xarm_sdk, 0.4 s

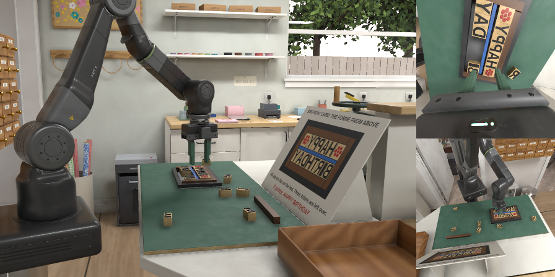R 530 55 86, 0 0 -100, 100 1 0, 42. Camera -27 -1054 355, 46 87 -16, 88 -47 0
arm.set_servo_cartesian([529.8, 54.7, 86.0, -179.9, -0.2, 90.8])
arm.set_gripper_position(327)

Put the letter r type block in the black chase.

arm.set_servo_cartesian([591.8, 30.2, 81.9, -180.1, -0.1, 126.9])
arm.set_gripper_position(356)
